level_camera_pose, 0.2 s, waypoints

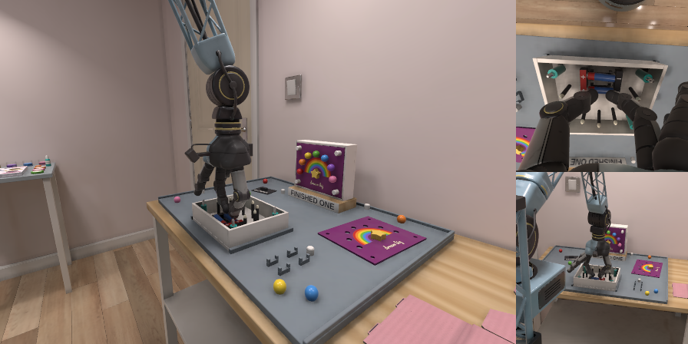R -70 212 565, -1 100 2, -59 -2 81, 12, tips 0 -19 176, 30 125 157, 0 17 178, -30 124 157. Camera 280, 0 22 98, 100 1 0
R482553391499600502441498581012t500500500i500500500m500500500r500500500

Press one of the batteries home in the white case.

R482557391499600502441498581012
